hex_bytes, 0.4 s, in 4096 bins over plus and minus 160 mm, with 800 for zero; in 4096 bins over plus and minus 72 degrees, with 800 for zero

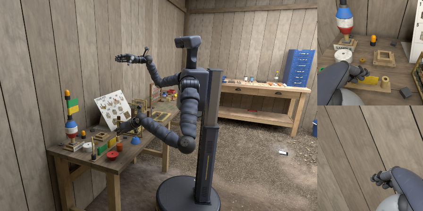R -270 90 1447, -53 31 -79, -83 -39 40, 96, tips 15 -12 123, 21 106 124, 4 106 125, -13 107 122, -28 104 102. L -198 536 1168, 0 77 64, 100 0 1, 96, tips 15 12 123, 21 -106 124, 4 -105 125, -13 -107 122, -28 -104 102. Base. Camera 1428, 1 29 96, 100 -2 0

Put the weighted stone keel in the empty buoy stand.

80080080080080080000080080080080080080080080080080080080080080080080080080080080080040E8008008007CB80080081EADF58281DB43578861B65638800800800
